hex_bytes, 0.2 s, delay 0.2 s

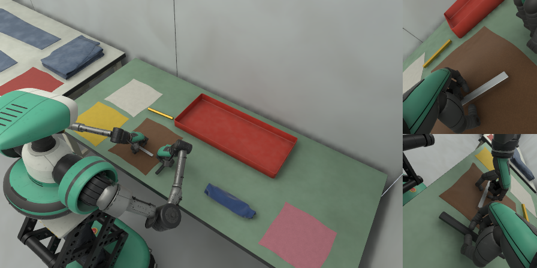R -148 1253 884, 1 100 0, -85 0 53, 3, tips 19 33 107, 18 57 108, 6 45 63, -10 43 56, -22 42 51. L -288 1275 993, 1 100 -1, -58 0 -81, 15, tips 17 -25 107, 17 -68 108, 6 -43 73, -10 -40 64, -21 -39 57. Base. Camera 1274, 2 76 65, 100 -3 0

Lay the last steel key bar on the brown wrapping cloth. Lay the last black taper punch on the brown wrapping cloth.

8078067F4800800800FFF8008008008008008008008008008008008008008008008027FD7D2800800800D77800800800800800800800800800800800800800800800800800800
